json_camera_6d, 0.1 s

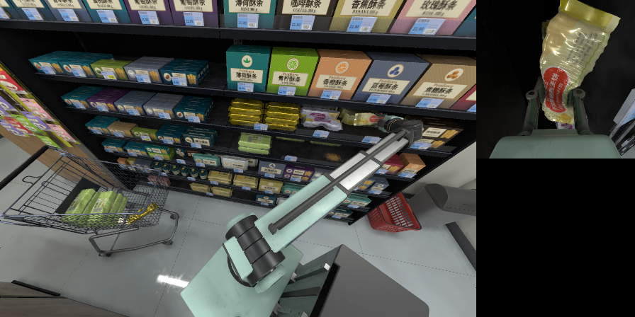R 745 -212 853, 18 -43 88, -7 89 45, 34. Base. Camera 1651, 0 -67 -75
{"arm": {"position": [0.745, -0.212, 0.853], "rotation": [0.982, 0.143, -0.127, -0.071, 0.890, 0.450], "gripper": 0.034}, "base": [0.000, 0.000, 0.000]}

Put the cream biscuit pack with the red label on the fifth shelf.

{"arm": {"position": [0.750, -0.217, 0.891], "rotation": [0.981, 0.144, -0.132, -0.082, 0.917, 0.391], "gripper": 0.034}, "base": [0.000, 0.000, 0.000]}
